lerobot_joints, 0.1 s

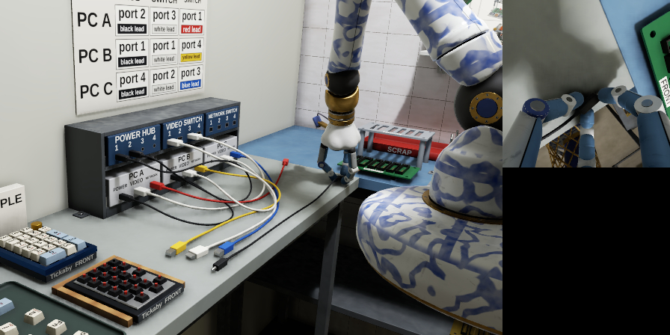R joints 1 37 -33 123 21 18 99, 392 -253 17, 2 -26 -96, -84 -53 13, 19, tips 0 -12 146, 21 13 145, -12 8 146. Torso joints 511. Base. Camera -35 862 383, 50 -82 -29, -84 -54 6
{"j1.pos": 1.1, "j2.pos": 36.8, "j3.pos": -33.5, "j4.pos": 123.3, "j5.pos": 21.2, "j6.pos": 17.7, "j7.pos": 99.2, "grip.pos": 13, "thumb_x.pos": 0.0, "thumb_y.pos": -12.5, "thumb_z.pos": 146.1, "index_x.pos": 21.4, "index_y.pos": 12.7, "index_z.pos": 145.4, "middle_x.pos": -12.1, "middle_y.pos": 8.2, "middle_z.pos": 146.4, "t1.pos": 510.7, "forward.pos": 0.0, "left.pos": 0.0, "turn_left.pos": 0.0}

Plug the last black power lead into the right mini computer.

{"j1.pos": -15.4, "j2.pos": 42.5, "j3.pos": -44.3, "j4.pos": 127.9, "j5.pos": 20.9, "j6.pos": 9.1, "j7.pos": 108.4, "grip.pos": 11, "thumb_x.pos": 0.0, "thumb_y.pos": -10.8, "thumb_z.pos": 145.3, "index_x.pos": 20.4, "index_y.pos": 12.4, "index_z.pos": 145.3, "middle_x.pos": -10.7, "middle_y.pos": 5.7, "middle_z.pos": 145.3, "t1.pos": 510.7, "forward.pos": 0.0, "left.pos": -0.1, "turn_left.pos": 0.0}
